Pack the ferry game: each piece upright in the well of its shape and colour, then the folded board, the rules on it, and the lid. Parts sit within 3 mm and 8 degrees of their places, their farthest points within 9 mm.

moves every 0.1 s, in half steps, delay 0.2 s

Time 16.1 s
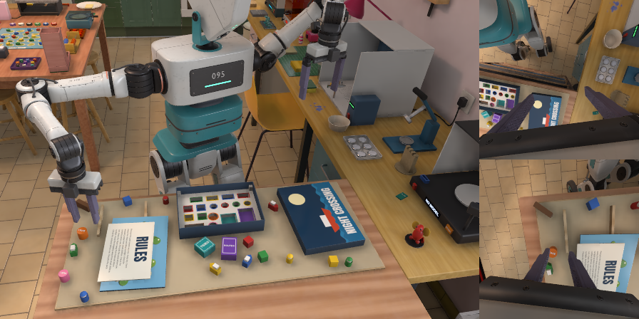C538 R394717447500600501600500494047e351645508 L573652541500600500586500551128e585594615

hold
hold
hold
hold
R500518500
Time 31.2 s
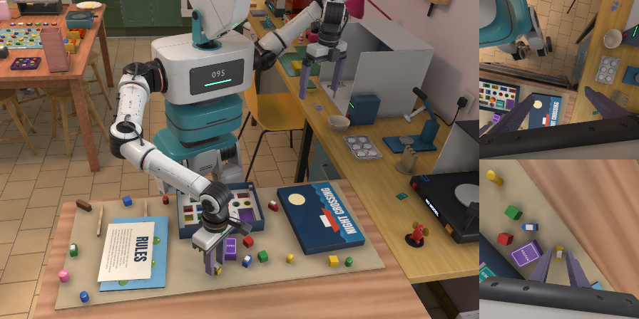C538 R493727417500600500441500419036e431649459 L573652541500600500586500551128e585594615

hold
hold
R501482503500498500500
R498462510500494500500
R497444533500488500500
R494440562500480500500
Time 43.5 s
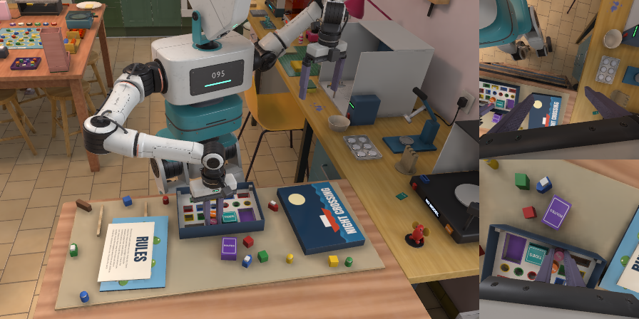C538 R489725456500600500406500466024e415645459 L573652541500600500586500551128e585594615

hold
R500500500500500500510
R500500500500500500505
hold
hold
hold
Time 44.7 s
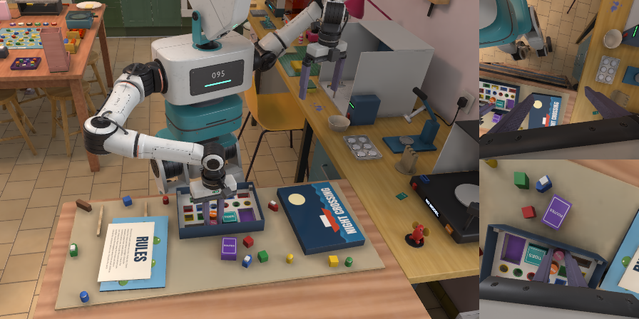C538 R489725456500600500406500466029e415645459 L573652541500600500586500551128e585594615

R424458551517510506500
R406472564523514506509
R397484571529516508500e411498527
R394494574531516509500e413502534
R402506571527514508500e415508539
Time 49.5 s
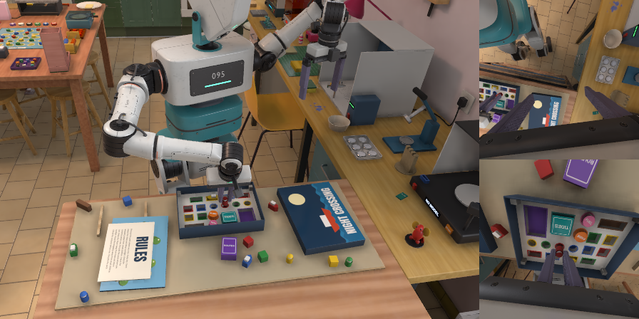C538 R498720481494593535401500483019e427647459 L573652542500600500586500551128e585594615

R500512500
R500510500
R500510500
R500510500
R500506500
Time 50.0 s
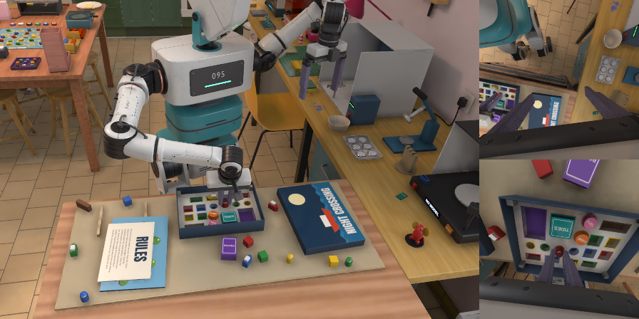C538 R498723481494593535401500483019e427649459 L573652541500600500586500551128e585594615

hold
hold
R500500500500498500510
R500500500500498500505
R500500500500500500500
hold
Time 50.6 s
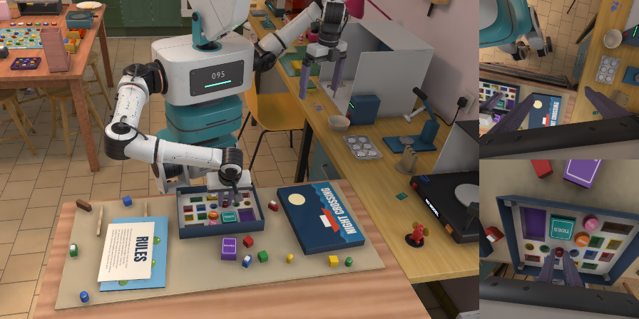C538 R498725481494593535402500483019e428649459 L573652542500600500586500551128e585594615

hold
hold
R500496500
R500480500
R496466494
R480462478498500499500
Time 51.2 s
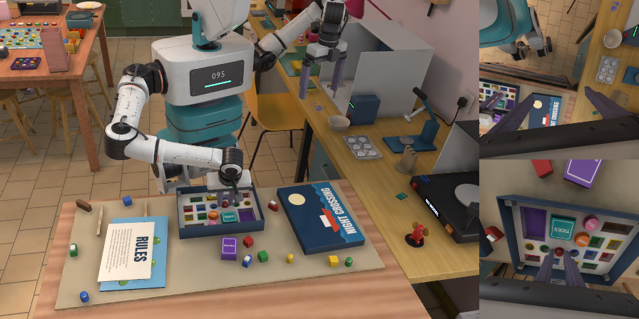C538 R498724481494593535402500483024e428649459 L573652541500600500586500551128e585594615

R461466460496500499505
R439474439492500499500
R424480423490502498510
R418486417490502498500e426478509
R416490414487500500514e427482514
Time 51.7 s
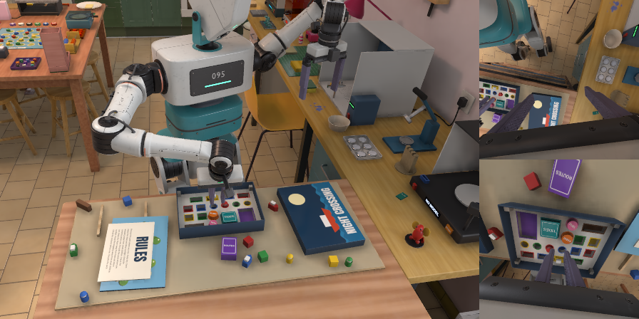C538 R489716472495595532401500483024e419644459 L573652542500600500586500551128e585594615

R416492414485500499500
R416494414485500499500
R416494414484502498500
R416496414484502498500
R416498414484502498500
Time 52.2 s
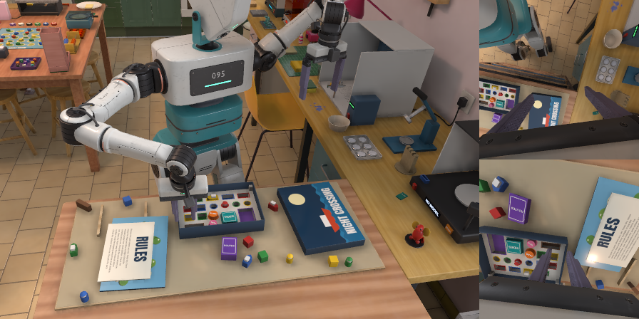C538 R466713449497598521401500484038e399641463 L573652542500600500586500551128e585594615

R416500414484502498500
R416500414484500498500
R416502414484500498500e465496521
R416506414484502498500
R416506414484502498500
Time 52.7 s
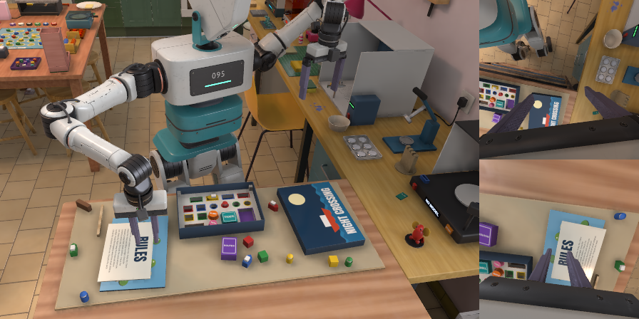C538 R443712425500600506401501485038e385642469 L573652541500600500586500551128e585594615

R416510414485502499500
R419512417487502500500
R429516425489500500500
R442518438491500501500
R462520458494500500500
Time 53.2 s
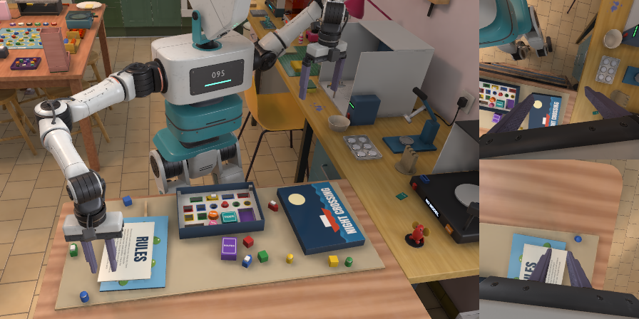C538 R419714402502600493401501487038e380642472 L573652541500600500586500551128e585594615

R479520475
R493512489
hold
hold
hold
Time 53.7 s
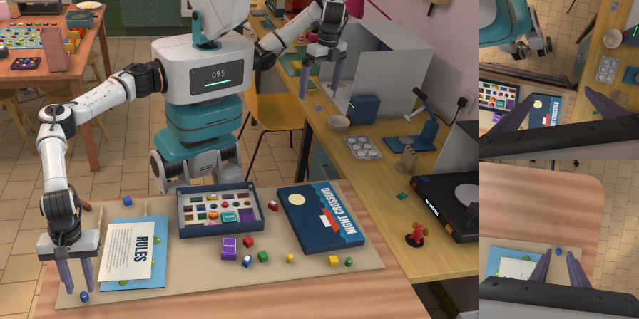C538 R409719392502599489401500486038e383645470 L573652541500600500586500551128e585594615

R500518500
R500536500
R500536500
R500524500500500500477
R500514500
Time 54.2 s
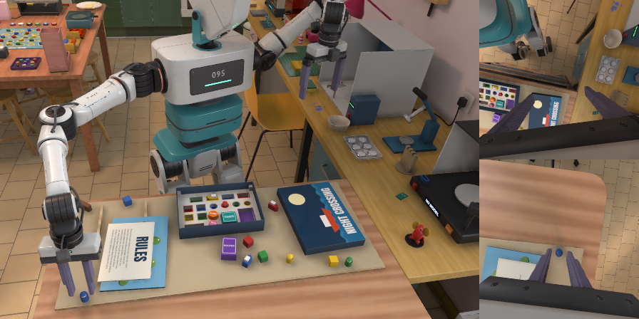C538 R409723392502599488401500486038e383646470 L573652542500600500586500551128e585594615

R500508500
hold
hold
hold
hold
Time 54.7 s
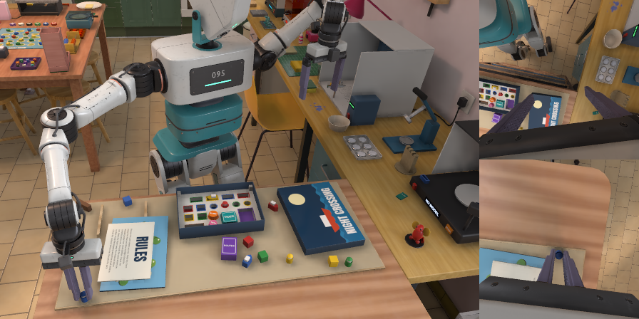C538 R409727392502599488401500486019e384647470 L573652542500600500586500551128e585594615

R503482503
R509462510500502500500
R529446532
R552440557500502500500e469474521 Le498500499
R567448573500502500500
R575462585503504499500
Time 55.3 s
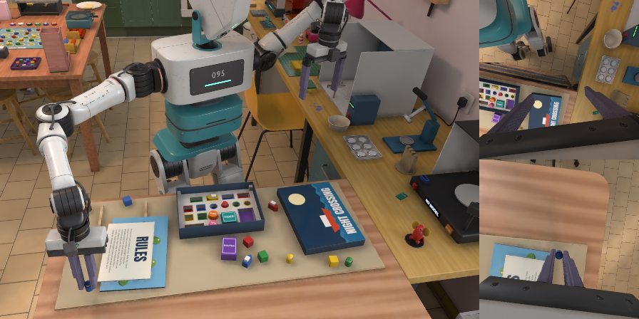C538 R414718397501599488401500488019e381645471 L573652541500600500586500551128e585594615

R580474589503504499500
R582480590502504501500
R584486590502504501500
R583492592503504499500
R585496593503506499500e523492483
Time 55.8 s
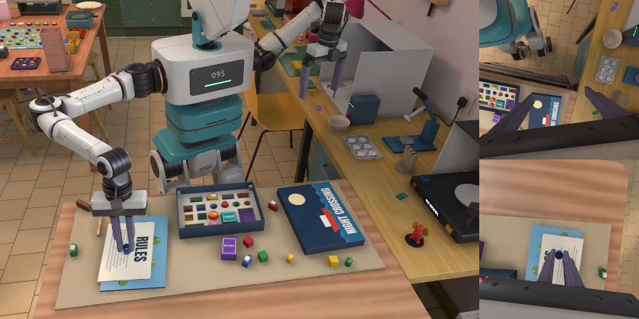C538 R435709420500599487400499491019e376641475 L573652542500600500586500551128e585594615

R585498593e534490476
R584502590503504499500e542492473
R584506590503504499500e551490470
R584508590501504498500
R582510590500504500500
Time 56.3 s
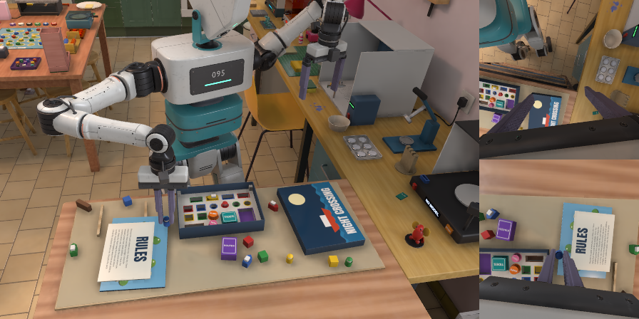C538 R458708445500599488400500495019e383640470 L573652542500600500586500551128e585594615

R580516589502504501500
R579524586503504499500
R571530579501504498500
R559534566
R540536542501502498500e556512493
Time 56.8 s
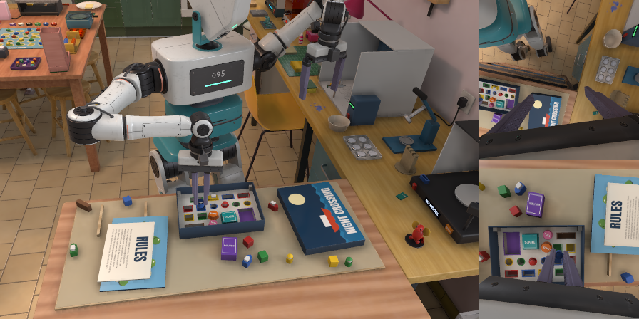C538 R481713469499599488400499499019e406639461 L573652541500600500586500551128e585594615

R520532522 Le502500501
R507520509
hold
hold
hold
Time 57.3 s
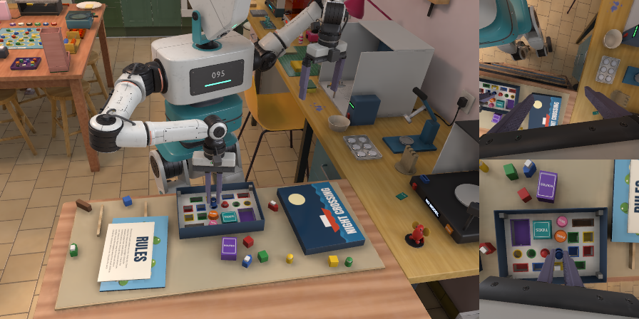C538 R488720477500599488400500500019e419643459 L573652541500600500586500551128e585594615

hold
R500502500
R500506500
R500510500
R500512500
R500512500
R500510500
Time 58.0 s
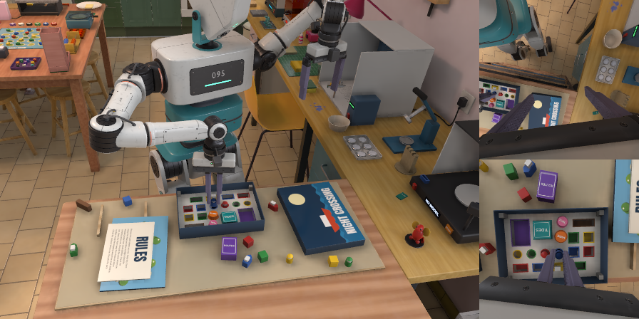C538 R488721477500599488400500500019e419644459 L573652542500600500586500551128e585594615

R500510500
R500512500
R500512500
R500508500
hold
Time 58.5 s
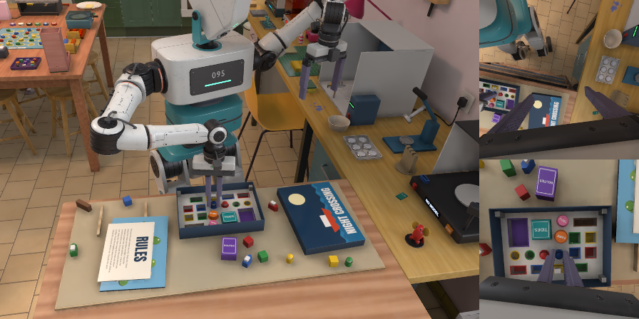C538 R488724477500599488400500500019e419646459 L573652542500600500586500551128e585594615

hold
R500500500500500500510
R500500500500500500505
hold
hold
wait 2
